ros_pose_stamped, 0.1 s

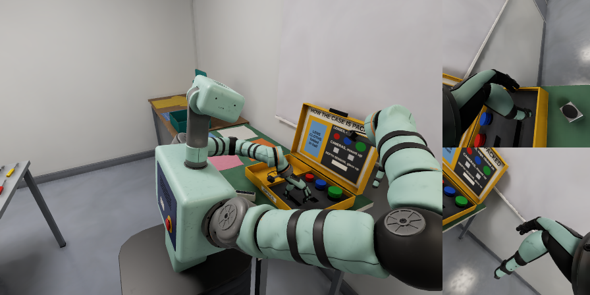R 484 -283 1181, 0 0 -100, 100 0 0, 81, tips 13 -10 103, 18 89 104, 3 90 105. L 448 -12 930, 3 1 -100, -70 72 -1, 50, tips 13 -9 105, 18 -71 106, 3 -71 105. Base. Camera -116 -555 1556, 36 81 -46, 90 -43 -4
right_pose: {position: {x: 0.4842, y: -0.2833, z: 1.1812}, orientation: {x: -0.707, y: -0.707, z: 0.000, w: 0.002}}
right_gripper: {position: 0.0806}
right_thumb: {thumb_x: 0.0126, thumb_y: -0.0103, thumb_z: 0.1033}
right_index: {index_x: 0.0178, index_y: 0.0890, index_z: 0.1043}
right_middle: {middle_x: 0.0034, middle_y: 0.0896, middle_z: 0.1053}
left_pose: {position: {x: 0.4483, y: -0.0116, z: 0.9301}, orientation: {x: -0.377, y: 0.926, z: 0.000, w: 0.016}}
left_gripper: {position: 0.0497}
left_thumb: {thumb_x: 0.0128, thumb_y: -0.0086, thumb_z: 0.1048}
left_index: {index_x: 0.0179, index_y: -0.0710, index_z: 0.1056}
left_middle: {middle_x: 0.0034, middle_y: -0.0709, middle_z: 0.1052}
base: {forward: 0.0000, left: 0.0000, turn_left: 0.000}

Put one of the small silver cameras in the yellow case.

right_pose: {position: {x: 0.4845, y: -0.2836, z: 1.1810}, orientation: {x: -0.707, y: -0.707, z: 0.000, w: 0.001}}
left_pose: {position: {x: 0.4063, y: -0.0116, z: 0.9217}, orientation: {x: -0.340, y: 0.940, z: 0.002, w: 0.006}}
left_gripper: {position: 0.0502}
left_thumb: {thumb_x: 0.0129, thumb_y: -0.0082, thumb_z: 0.1048}
left_middle: {middle_x: 0.0034, middle_y: -0.0711, middle_z: 0.1055}
